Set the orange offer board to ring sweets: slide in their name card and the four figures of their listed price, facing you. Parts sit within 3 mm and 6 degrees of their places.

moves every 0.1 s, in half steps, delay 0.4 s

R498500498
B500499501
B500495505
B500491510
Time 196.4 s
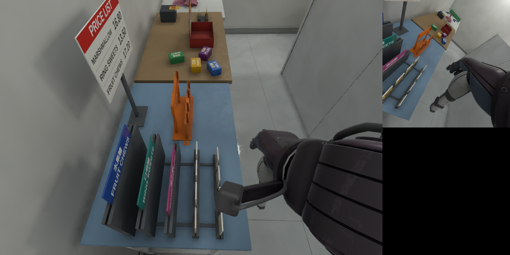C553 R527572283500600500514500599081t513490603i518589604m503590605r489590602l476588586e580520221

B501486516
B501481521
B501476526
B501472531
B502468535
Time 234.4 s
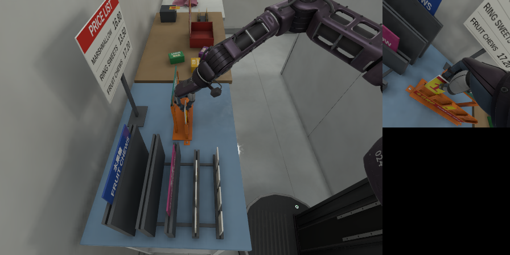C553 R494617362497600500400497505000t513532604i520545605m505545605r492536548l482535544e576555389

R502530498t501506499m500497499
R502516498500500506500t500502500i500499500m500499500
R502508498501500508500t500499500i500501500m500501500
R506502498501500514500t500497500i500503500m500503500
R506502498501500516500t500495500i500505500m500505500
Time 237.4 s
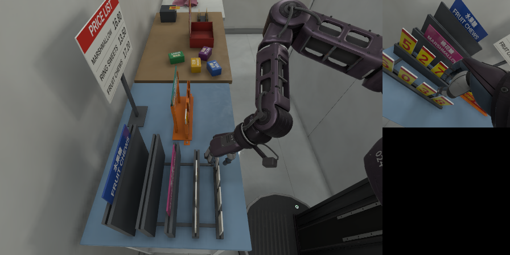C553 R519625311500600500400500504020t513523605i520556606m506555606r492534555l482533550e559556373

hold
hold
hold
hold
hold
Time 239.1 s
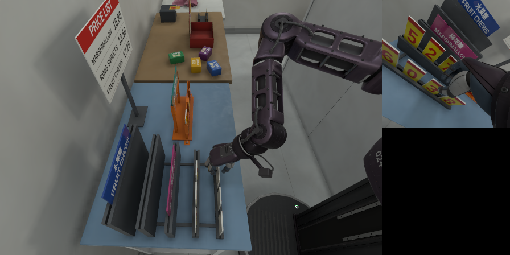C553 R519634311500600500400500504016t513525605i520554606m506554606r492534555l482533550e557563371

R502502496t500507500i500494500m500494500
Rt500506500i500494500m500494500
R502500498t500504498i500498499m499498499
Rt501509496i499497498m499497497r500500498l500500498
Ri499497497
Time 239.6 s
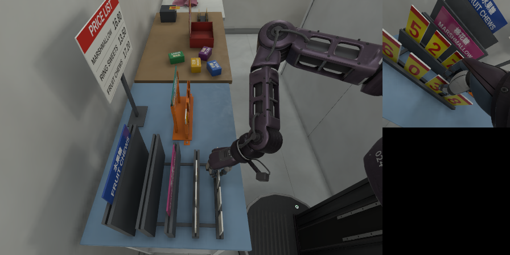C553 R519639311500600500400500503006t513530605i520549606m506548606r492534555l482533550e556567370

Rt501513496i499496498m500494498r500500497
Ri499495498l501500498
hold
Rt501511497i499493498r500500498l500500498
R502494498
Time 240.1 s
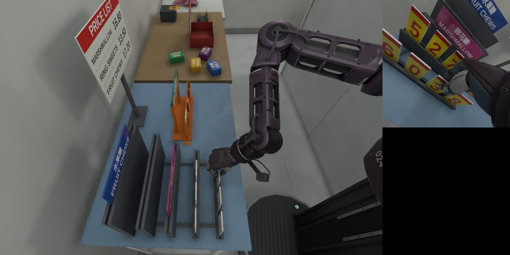C553 R519639311500600500400500503000t513532605i520544606m505545605r492534554l482533549e556567370

R502484498e500484498
R500464496i498494498r500500498l500501498e502472502
R500444496e504458502
R502420498e513442511
R502400500r499501499l500501499e519430513
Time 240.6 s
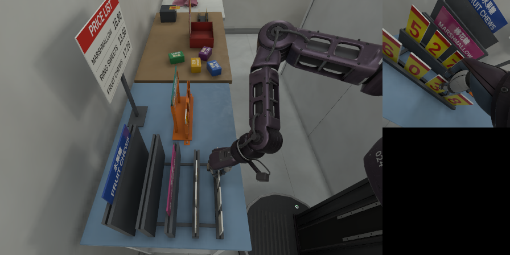C553 R519639311500600500400500503000t513533605i521545606m506545606r492534551l482533546e556567370

R499390508e530424520
R492390525500500502500e540428527
R484406549
R476426576
R469452595500500502500
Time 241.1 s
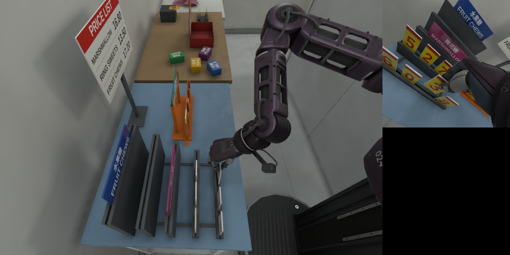C553 R519627311500600500400500503000t513533605i520545606m506545606r492534549l482534544e558556372

R466470605
R464484607e556510546
R462494607502502502500e551512540
R462498607e543516533
R464500609e538518529
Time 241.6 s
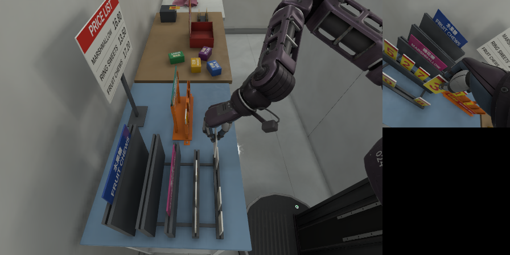C553 R514604325499600500400499503000t513533605i520545606m506545606r491535548l482535544e571545382

R462500611500500502500e532518524
R462502609e521518516
R463512601e513520511
R466526587502500502500
R473540562
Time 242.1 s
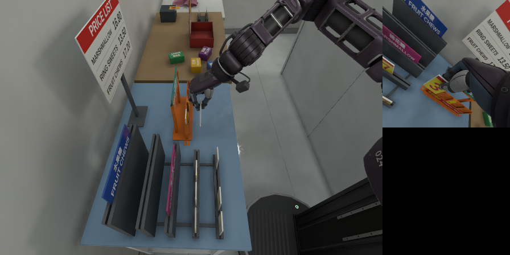C553 R505602351498600500400498504000t513533605i520545606m506545606r491535548l482535544e582548392

R480546532
R489540509
R494528498
R498514498t502512496
hold
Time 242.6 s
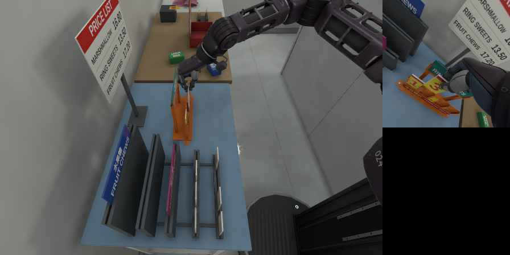C553 R497605373497600500400497504000t513533605i520545606m506545606r491535548l482535544e584553394

R502500498
hold
hold
R502500496
R502504496504502500500
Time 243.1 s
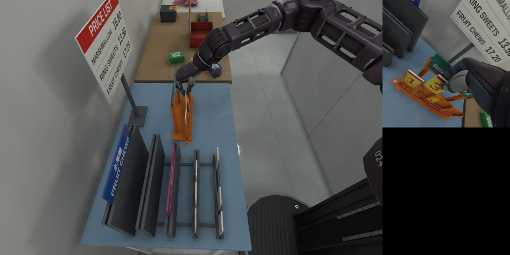C553 R494613376497600500400497504000t513533605i520545606m506545606r491535548l482535544e583556394

R502508496506502500500
R502510498
R502510498
R502510498
R502510498
R502510498
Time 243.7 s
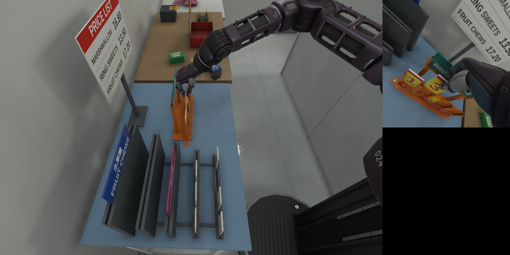C553 R494614376497600502400497505000t513533605i520545606m506545606r491535548l482535544e582556393

R502508498
hold
hold
hold
R502512498500498504500
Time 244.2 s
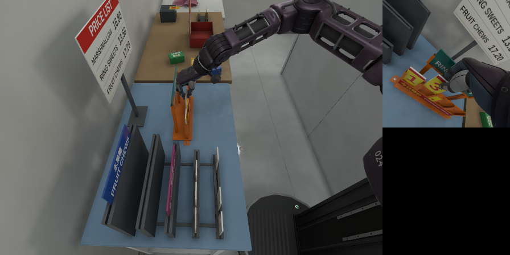C553 R494617376497600503400497505000t513533605i520545606m506545606r491535548l482535544e582558393

R504526498499498510500
R504540498499498510500e506516506
R504542498501498508500
R502536496
R502530496500500504500t501509497i499495498m499496498
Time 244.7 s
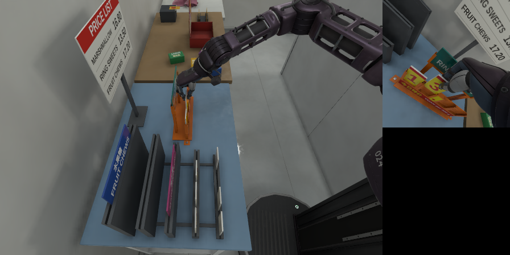C553 R494619376495600503400495504000t513533605i520545606m506545606r491535548l482535544e582558393

R502516498500500506500t500503499i500498499m500499499
R504508498501500510500t500499500i500501500m500501500
R504502498501500514500t500497500i500503500m500503500
R504502498501500516500t500495500i500505500m500505500
R504500498501500512500t500492499i499508499m500508499r500500502l500500501
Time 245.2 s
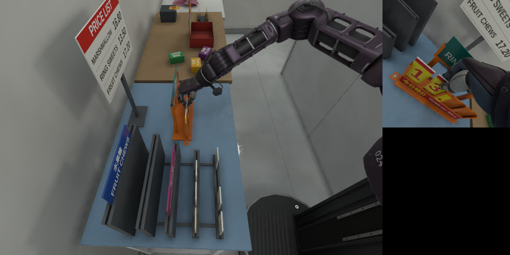C553 R495628376490599503401490503000t513533605i520545606m505545606r491535548l482535544e582562394

Rt500496499i499505499m500505499l501498503
Rr500499505
Rt500501500l500499502
Rm500499500r500499504l500500501
R502490498r500500502l500500501
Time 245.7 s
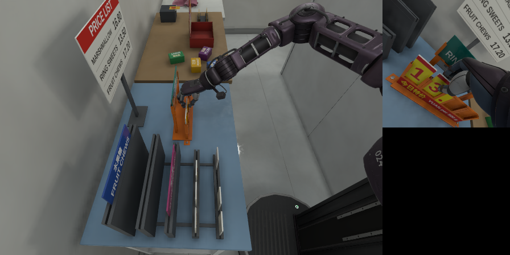C553 R495628376480598503402480503013t513526605i520552606m506552606r491535549l482535545e585566396

R502476498r500500502l501499502
R511456487t500497500i500503500m500503500
R526440470
R536442441l500500501e519472507
R534458413500500498500
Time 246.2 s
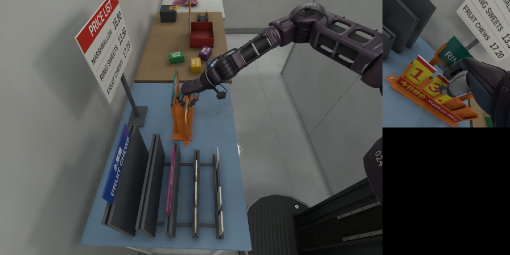C553 R495627376480598503402480503014t513526605i519553605m506552605r491534555l482533548e586566396

R524478390500500496500l500501501
R509490381497500492500
R501496380497500490500
R499498380497500490500e424486450
R499498380499500492500
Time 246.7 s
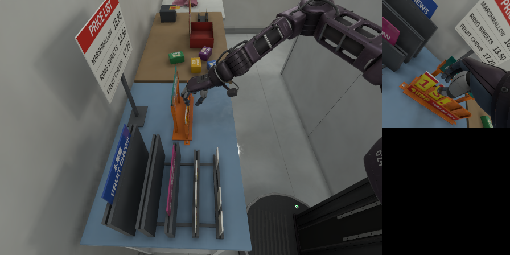C553 R500617367480598503402480503019t513523605i519556605m506555605r491534556l482532550e588561397

R499498380499500490500
R499498380497500490500
R497498380497500490500e428490423
R497498380499500490500e432488417
R497496382499500492500e437490412
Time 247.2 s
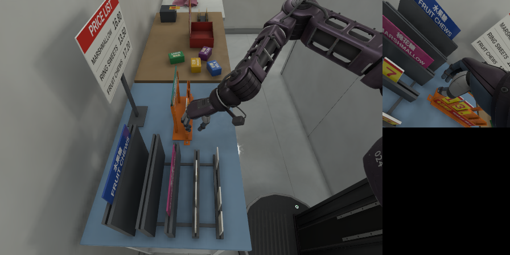C553 R501615335487599502401487504020t513523605i519556605m506555605r491534556l482533550e573559387

R499496380497500492500e443484402
R499498380497500492500e450476397
R499500384499500492500e458482397
R500504388e464498400
R501514404500500498500e474512418
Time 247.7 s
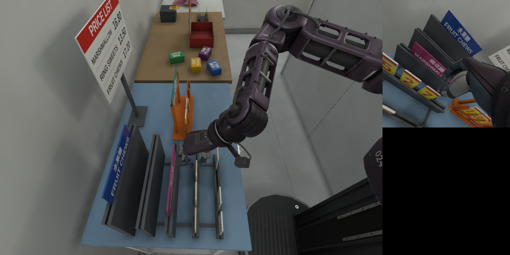C553 R501615310495600501400495504020t513523605i519556605m506555605r491534556l482533550e556557368

R501528428
R503536456
R501530480
R502520494
hold
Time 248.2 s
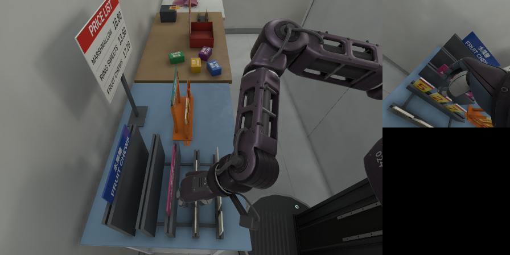C553 R501617281500600500400500504020t513523605i519556605m506555605r491534556l482533550e546554344

hold
hold
R500508500t500502500
R500518500t500506499i500498500m500498500r500500499l500500499
R500530500t500501500r501500500l500499500
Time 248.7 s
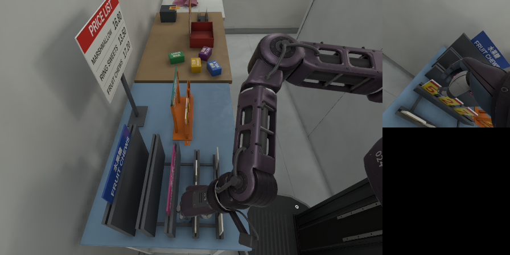C553 R501622277500600500400500504020t513523605i519556605m506555605r491534556l482533550e544559339

R500534498r501500500l500499500
R500528498r500500501l500500501
R502518498t500505500i500496500m500495500r499500500l500501500
R502510498
R502508498t500506500i500496500m500495500
Rt500505500i500495500m500495500
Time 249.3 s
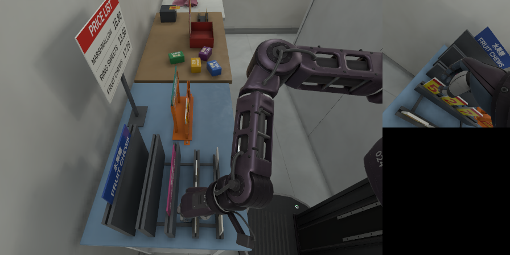C553 R500627277500600500400500504015t513526605i519554605m506554605r492534555l482532550e544562338

Rt500505500m500495500
Rt500505500i500495500m500495500
Rt500500499i500495500m499500500
Rt500504499i500499500m499498499
R502500500t501510497i499498499m499496498r500500499l501500499
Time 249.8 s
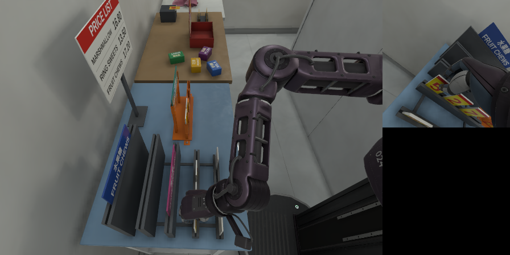C553 R500631277500600500400500504004t513531605i520549605m506548605r491534556l482533550e544565338

Rt501512496i499498498m500495497r500500497l501500498
Ri499496498
Rt500509497m500494497l500500498
R502492498r500500498l500500498
R502482498m499494498r500500498e500484498
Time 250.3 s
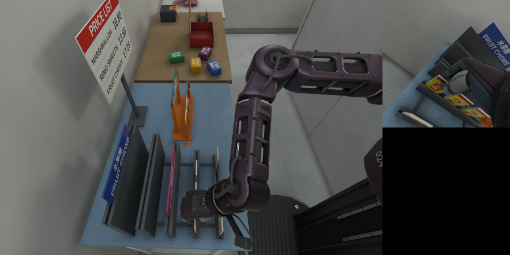C553 R500630277500600500400500504001t513532605i520546606m505546606r491534556l482533550e544565338

R502460498e502470502
R502436498t501510497r500500498l501501498e504458506
R502412502e509442509
R502390506e517412509
R502392526r500501498l500501499e524412526
